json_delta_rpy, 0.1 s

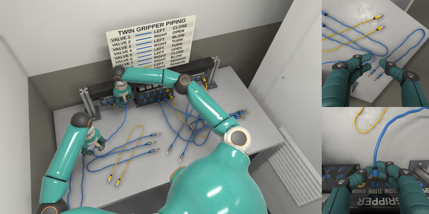R 644 -108 134, 1 -1 -100, 42 91 -1, 6, tips 0 -13 145, 12 9 147, -12 11 147. L 502 175 201, 1 0 -100, -1 100 0, 15, tips 0 17 146, 12 -16 146, -12 -15 147. Base. Camera 18 294 1128, 39 -43 -82, -72 -69 2

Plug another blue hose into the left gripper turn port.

{"right": {"grip": 0.00}}
